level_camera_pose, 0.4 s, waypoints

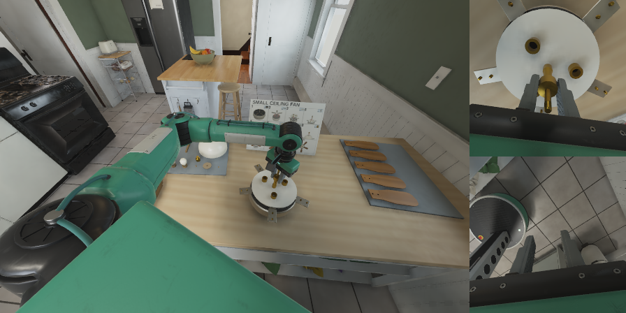R 580 377 -199, 0 100 0, 86 0 -52, 38. L 168 506 384, 0 100 0, -63 0 78, 26. Base. Head 30 45. Camera 678, 0 71 71, 100 0 0
R645594200500600500586500448038 L542627346500600500437500578026 B500500500 E500500

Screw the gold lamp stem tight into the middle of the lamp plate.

L542627346500600500524500597000
